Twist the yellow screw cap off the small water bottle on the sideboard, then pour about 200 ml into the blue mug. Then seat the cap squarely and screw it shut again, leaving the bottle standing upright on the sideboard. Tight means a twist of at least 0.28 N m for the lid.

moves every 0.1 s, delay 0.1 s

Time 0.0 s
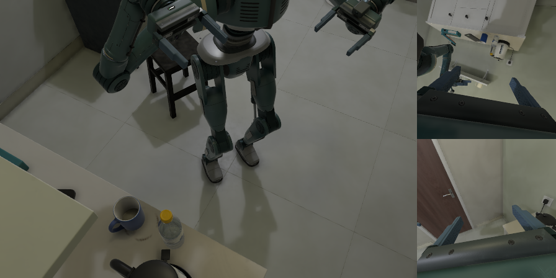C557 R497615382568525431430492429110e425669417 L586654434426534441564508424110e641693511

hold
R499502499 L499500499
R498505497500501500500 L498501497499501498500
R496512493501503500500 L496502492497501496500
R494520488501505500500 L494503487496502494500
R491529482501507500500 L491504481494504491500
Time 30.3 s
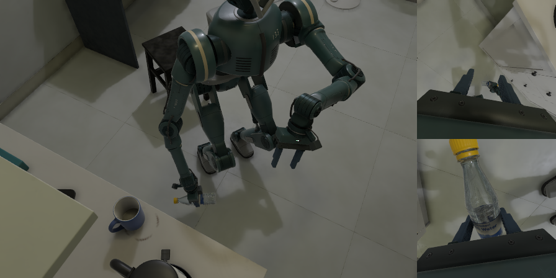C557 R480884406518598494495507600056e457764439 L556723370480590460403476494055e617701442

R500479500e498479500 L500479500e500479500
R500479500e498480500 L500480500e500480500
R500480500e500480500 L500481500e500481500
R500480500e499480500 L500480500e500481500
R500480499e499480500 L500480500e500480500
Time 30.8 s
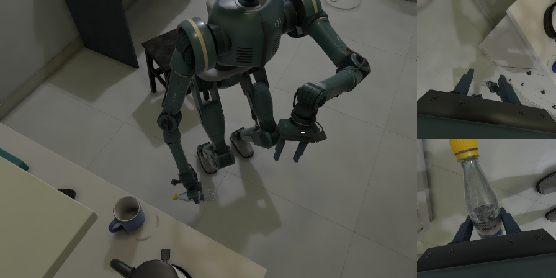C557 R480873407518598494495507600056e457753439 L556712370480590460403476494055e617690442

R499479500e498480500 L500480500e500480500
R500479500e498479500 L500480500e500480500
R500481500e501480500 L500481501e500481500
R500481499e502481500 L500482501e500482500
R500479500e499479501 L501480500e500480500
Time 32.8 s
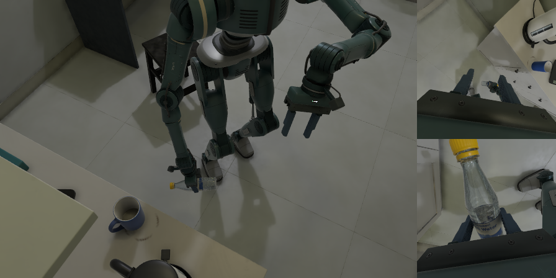C557 R480840406518598494495507600056e461718439 L556680370480590460403476494055e617655442

R500498499499500499500
R501495498499499498500
R502490495498497496500
R503485492497495494500
R504479489496494491500
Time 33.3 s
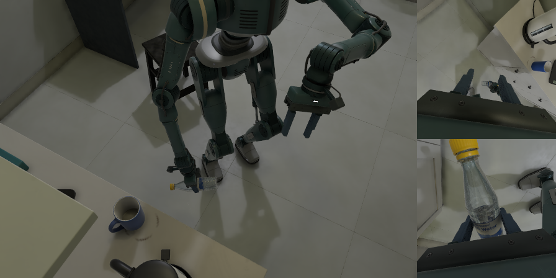C557 R481837405522597493492509599056e458717440 L556679370480590460403476494055e617655442

R506474486494493489500
R507470484493493487500
R508468483492493486500
R508466481490493487500
R509466482489493489500
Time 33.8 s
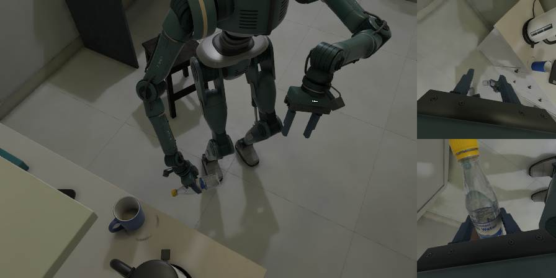C557 R485822397545588485483525595056e445712443 L556679370480590460403476494055e617655442

R509466481487493491500
R511466482486492492500
R512466481486491494500
R514466482485491495500
R514466482484492495500
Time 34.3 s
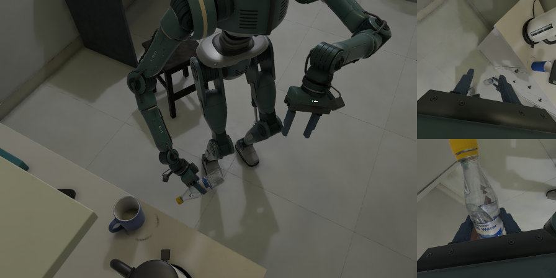C557 R491803386561575473474550582056e437708448 L556679370480590460403476494055e617655442

R513466482485493495500
R514465481484493495500
R514467483484492495500
R514467483484493495500
R513467484484494495500e506506509
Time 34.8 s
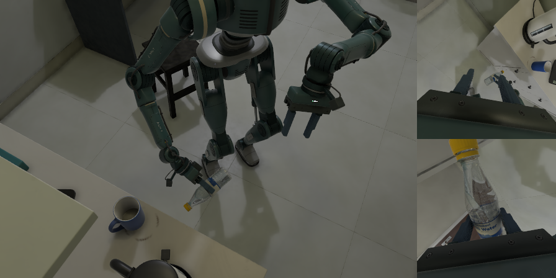C557 R498785377571559463469575559056e435708453 L556679370480590460403476494055e617655442

R511469486484494497500e506506509
R509473488484494499500
R507476489484495501500
R506478491484495502500
R504480493483495503500
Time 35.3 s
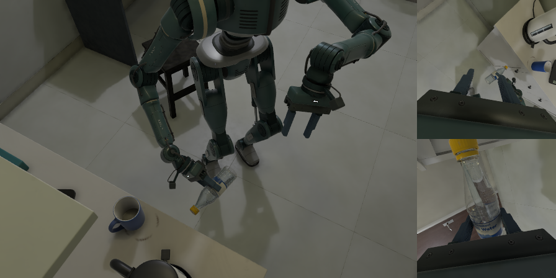C557 R504770370577545455466589530056e437710456 L556679370480590460403476494055e617655442

R503481494483495504500
R503481495483495504500
R503481495484495504500
R503481495484494504500
R503481494483494504500
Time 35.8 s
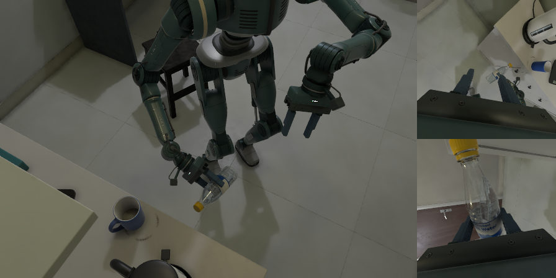C557 R505759367579536450457590497056e439711460 L556679370480590460403476494055e617655442

R504481494483494504500
R504481495484494503500
R504481494485494503500
R503480491484494504500
R503478487484495505500
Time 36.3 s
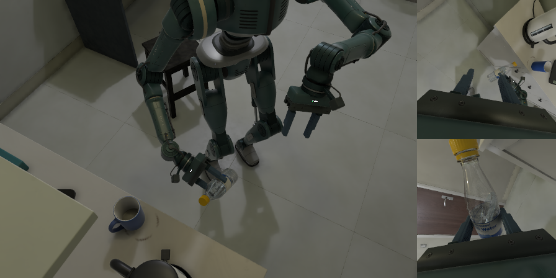C557 R507749363582526450452580464056e441713461 L556679370480590460403476494055e617655442

R503478483485498505500
R504475476484500506500
R504474471484501507500
R503474468485502508500
R503473466485502508500
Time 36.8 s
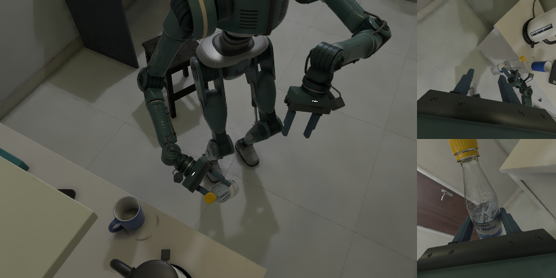C557 R509736351580520444445559441056e443714454 L556679370480590460403476494055e617655442

R503472466485502509500
R503472466485502509500e506498475
R503472467485502510500e506497475
R503472466486501510500
R502474466487501510500 L500499501
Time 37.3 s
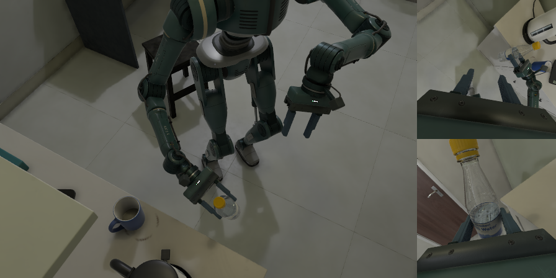C557 R511721332575517436434529431056e446712441 L556679370480590460403476494055e617655442

R502476467487501510500
R500480467489500509500
R498485466492500507500
R494492465494500505500
R492499465496500503500 L500500500
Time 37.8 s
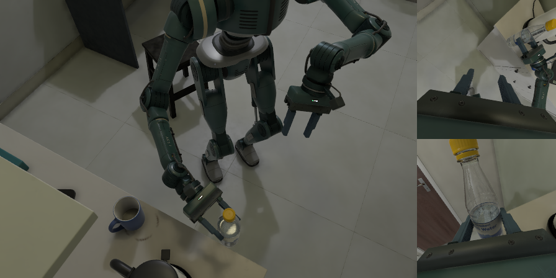C557 R511711313572516432431503428056e451707425 L556679370480590460403476494055e617655442

R491504468
R491508472
R493511480
R495512486
R497511492
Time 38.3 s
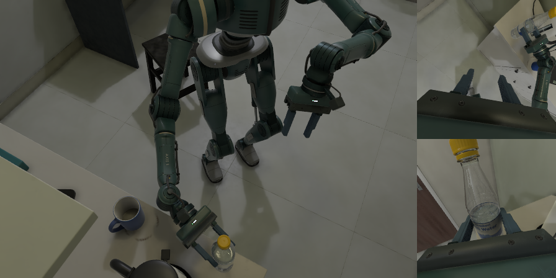C557 R507715298571516432431501428056e461702412 L556679370480590460403476494055e617655442

R499509497
R500507499
R500503500500500501500
hold
hold
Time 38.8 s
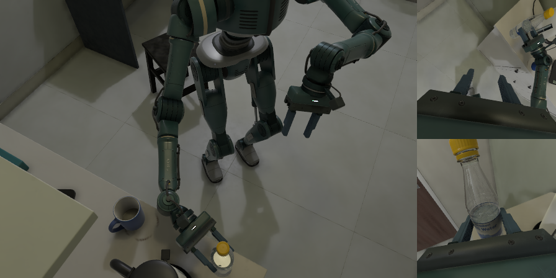C557 R506719297571516432431500428056e465701409 L556679370480590460403476494055e617655442

hold
hold
R500501500
R500503500
R500503500
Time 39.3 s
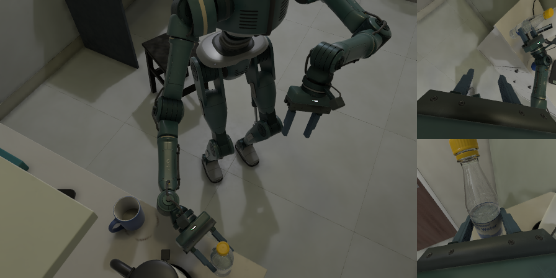C557 R506720297571517432431500428056e465701409 L556679370480590460403476494055e617655442

R500503501
R500504501
R500505501
R500499500
hold
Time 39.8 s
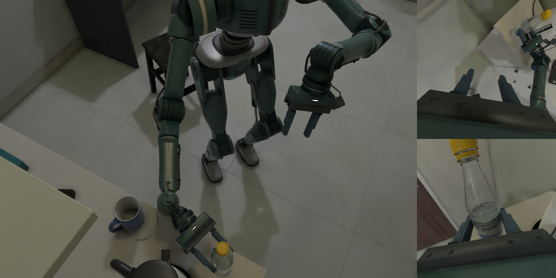C557 R506721297571516431431500428056e465701409 L556679370480590460403476494055e617655442

hold
hold
hold
hold
R500500500500500500521
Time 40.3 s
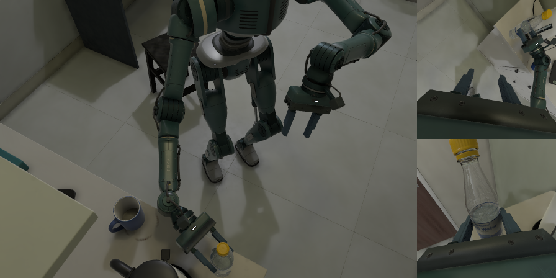C557 R506721297571516432431500428056e465701409 L556679370480590460403476494055e617655442

hold
hold
hold
hold
R501501500501500501500
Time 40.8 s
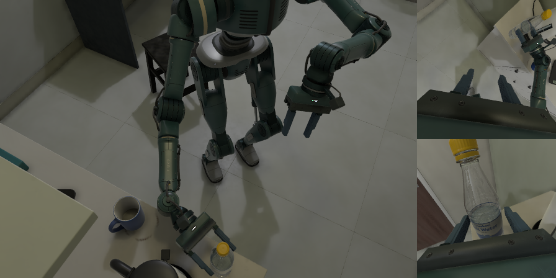C557 R506721297571516431431500428077e465701409 L556679370480590460403476494055e617655442

R502502498502500503500
R505502495505500505500
R507504493508500508500
R506504494507500508500
R504502496505500506500
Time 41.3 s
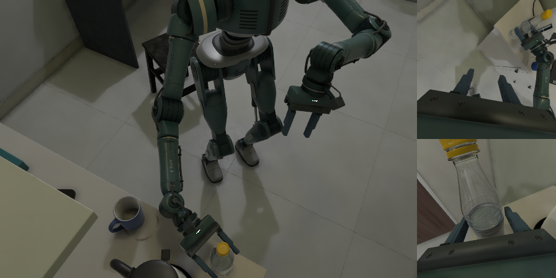C557 R509722294569529434431500428077e465698406 L556679370480590460403476494055e617655442

R502501497503500503500
hold
hold
hold
R500500500500500500493
hold
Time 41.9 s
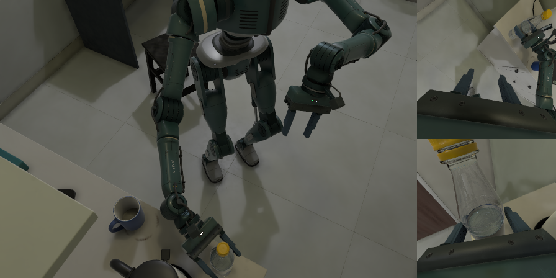C557 R509723293568534435431500428077e465695404 L556679370480590460403476494055e617655442

hold
R500500500500500500493
hold
R500500500500500500493
hold
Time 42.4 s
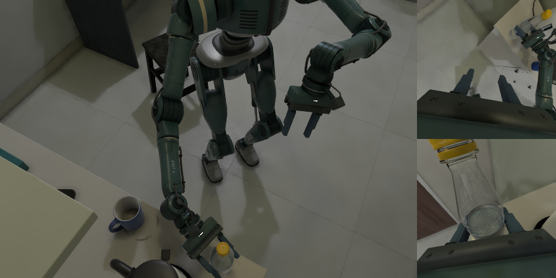C557 R509723293568534435431500428062e465695404 L556679370480590460403476494055e617655442

hold
R500500500500500500493
hold
hold
hold
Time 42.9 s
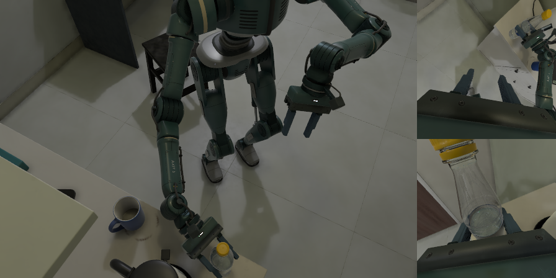C557 R509723293568534435431500428057e465695404 L556679370480590460403476494055e617655442

R500497500500500500493
R500492501500500500504 L499500499500501499500
R503484504499500500500 L499499498500503498500
R507479508498499500500 L498498498500504497500
R515479517496498501500 L498497497500505496500
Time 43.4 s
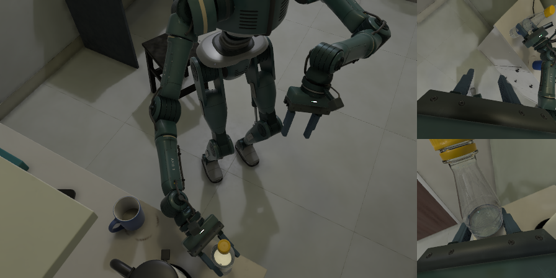C557 R510719295568534435431499428056e463695405 L556679369481590461403478496055e616655442

R522483526495498501500 L497497495500506495500
R529490534493497501500 L497497495500507494500
R533495538492496502500e490515521 L497497495500507494500
R536497541492495502500e494515521 L497498495500507495500
R537498542492495502500e497515520 L496497495500507495500
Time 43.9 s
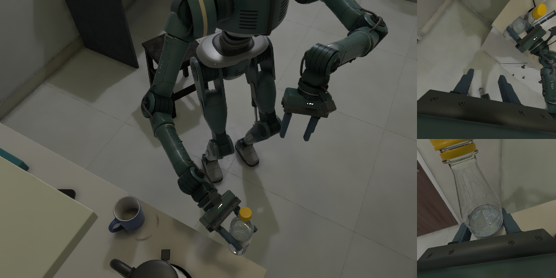C557 R525713312570529435435488425056e454701414 L554678367486592464401488508055e611651439

R536499541492496502500 L496497495500507495500
R537499541493496502500 L497497495500507494500
R536498540493496502500 L498497496500507494500
R535498540493496502500 L497497496500506495500
R530499534493496502500 L497498496500505496500
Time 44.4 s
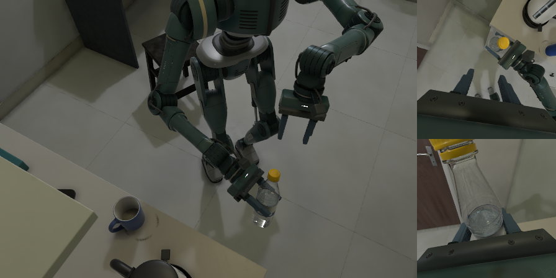C557 R545713334574523437441475423056e457711426 L553676364491593466402498522055e606646437

R523499527494497502500 L498498496500505497500
R516499518 L498499497500503498500
R509499510498499500500 L499499499500502499500
R503499504499499500500
L500500500
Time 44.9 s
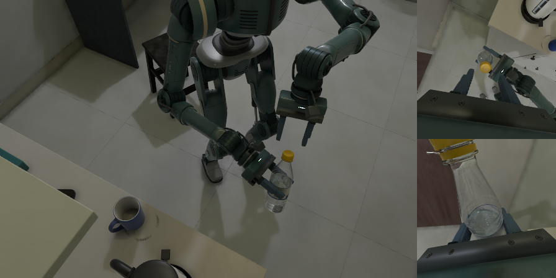C557 R554713345576520438445468423056e463717434 L552675363492594467404502528055e602644437

hold
hold
L500504499
L500509497500500500495
L500516494
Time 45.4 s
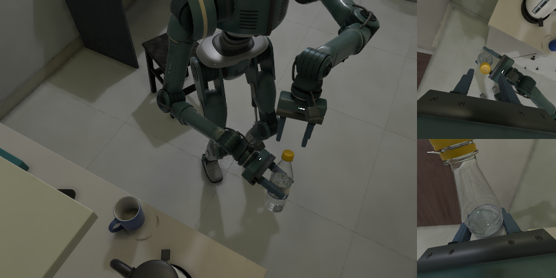C557 R554713345576520438445468423056e463717434 L552677362492594467404502528055e602645437

L500521493500500500492
L500520493
L499516495
L499511496
L499507498
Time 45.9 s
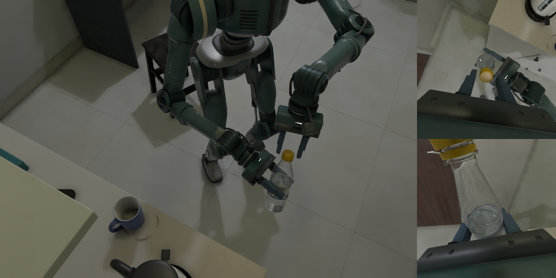C557 R554713345576520438445468423056e463717434 L551686359492594467404502528043e600649436

L500503499
hold
hold
L500499500500500500460
L500499500500500500460
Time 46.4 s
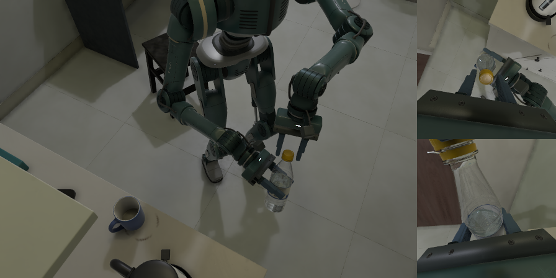C557 R554713345576520438445468423056e463717434 L551687358492594467404502528043e599650436

L500500500500500500460
hold
hold
hold
L500500500500492502500
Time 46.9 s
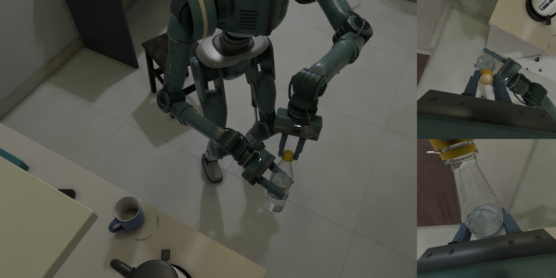C557 R554713345576520438445468423056e463717434 L551687358492594467404502528030e599650436

L500500500501484505500
R500499500 L500500500502474509500
L500500500503464513500
L500500501504458515500e497509500
L500499501504454516500
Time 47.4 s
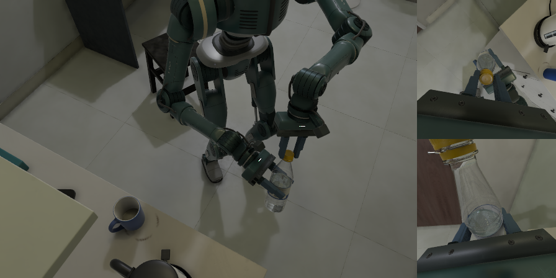C557 R554713345576520438445468422056e463717434 L552687358493594467403486482030e599650436

L500500501504452517500
L500500501504453517500
L499500501504453517500
L499499500505452517500
L499500501505452518500
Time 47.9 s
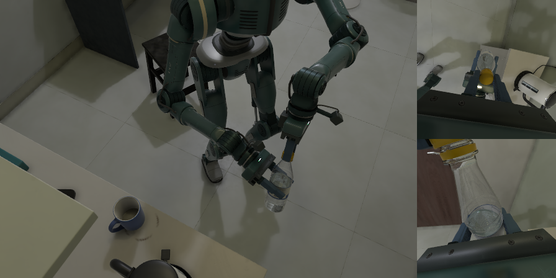C557 R554713345576520438445469422056e463717434 L552687358493594466462466414030e598654436

L499500501504453518500e497510501
L499499501504453518500
L499499500504452518500
L498499500504452518500
L498499500504452518500
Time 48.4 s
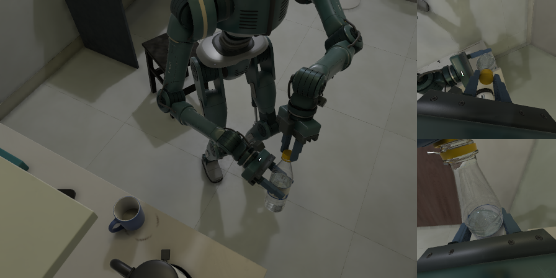C557 R554713345576520438445469422056e463717434 L552687359494594467554475420030e596658436

L498499500504453518500
L499499500504452519500
L499499500503452519500e502501500
L498499500503452518500
L498499500503452518500e501500500
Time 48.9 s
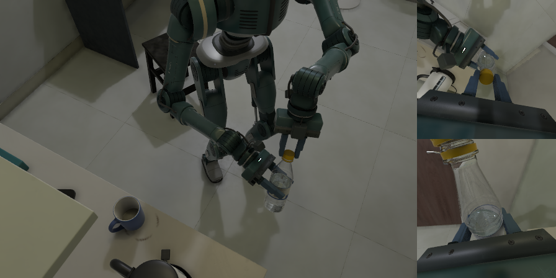C557 R554713345576520438445468423056e463717434 L552687359494594467600505495030e594660436

L498499499503452518500e503498501
L499499499503452519500
L499499499503453518500e501500500
L499499499503452518500
L499499499502452518500e503501500
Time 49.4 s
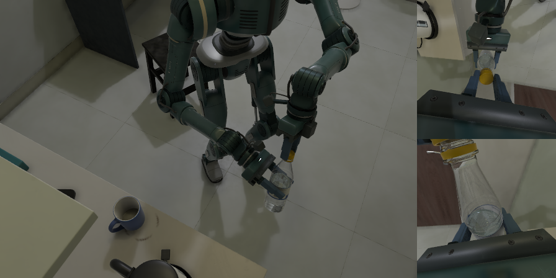C557 R554713345576520438445468423056e463717434 L551687359494595468559529575030e594659436

L499499499502453517500
L500499499502453517500
L500499499503456516500
L500499500504460515500
L500498500503470511500
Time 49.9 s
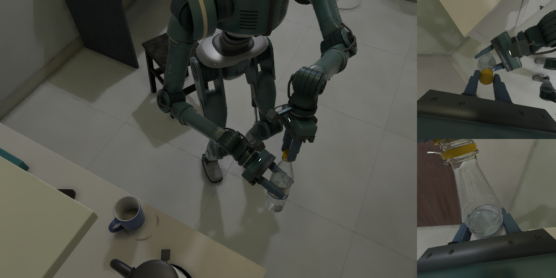C557 R554713345576520438445469423056e463717434 L551687359493594467472530591030e593661436

L500497501501480507500
L500496501500489503500
L501497502
hold
L500499501
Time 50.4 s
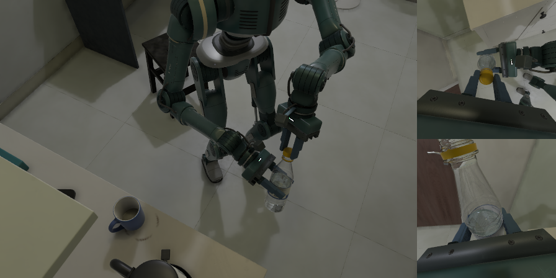C557 R554713345576520438445468423056e463717434 L551685359493594466446525581030e592662436

L500499500
hold
L500499500
L501493503
L501487505
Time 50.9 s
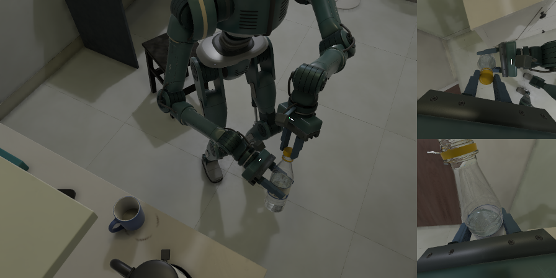C557 R554713345576520438445468423056e463717434 L551685359493594466446525581030e592661436

R498499501 L501484506e506488498
R494500501501500499500 L501485506e510485499
R487500501504501497500 L501491504
R481500501506501496500 L501497501501500501500
R472501501508502495500
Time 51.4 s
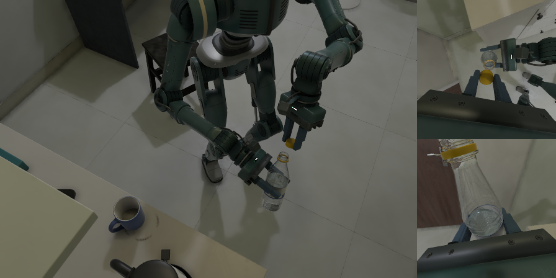C557 R550714346576520438444473422056e460716435 L552678362493594466446525581030e596657436

R464502502510502493500 L499500500
R457501502512503491500
R452501502513503490500
R451502503514503490500
R450502503514503490500
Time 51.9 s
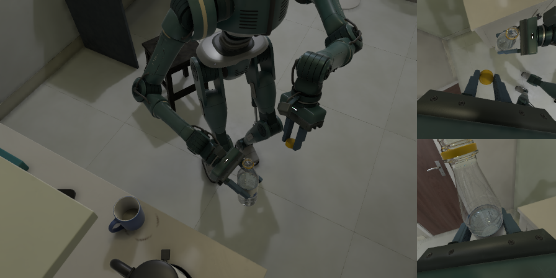C557 R528715347577522440438500421056e442709439 L552678362492594467446524581030e596657436

R449502503514503489500e470481516
R450502502514503489500e484492522
R451502503514504490500e491497523
R450502503514504490500
R449503503515503489500
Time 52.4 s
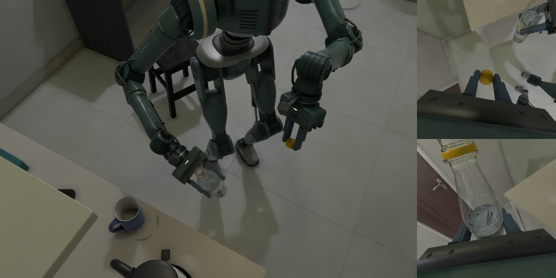C557 R501716348578524442437533429056e428700448 L552678362492594467446524581030e596656436

R449503503515503489500
R451503503515503489500
R455503503514503489500
R461504503514503489500
R468505504514502489500
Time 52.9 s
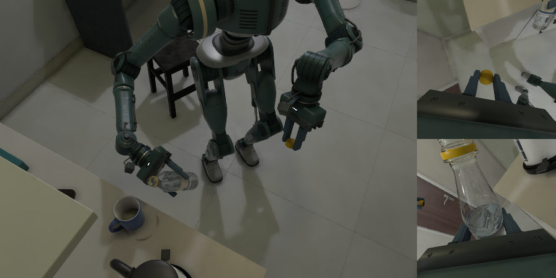C557 R475717350580523444444562446056e424698455 L552678362492594467446524581030e596657436

R477504503513501488500
R486504502512501488500
R493504502511501488500
R498504502511500488500
R501502502511500488500
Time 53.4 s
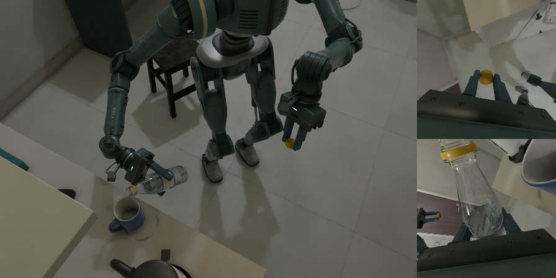C557 R465719351583518448460584464056e423697454 L552678362492594467446524581030e596657436

R503500502511500489500
R503499502509500489500
R502498502508500490500
R502498502507500492500
R501497501505500495500
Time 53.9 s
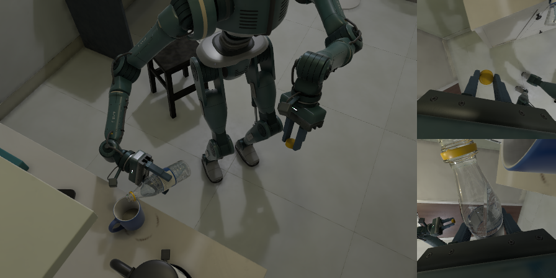C557 R466719352586510451478595480056e424698453 L552678362492594467446524581030e596657436

R501498501503500497500
R500499501502500498500
hold
R500499500
hold
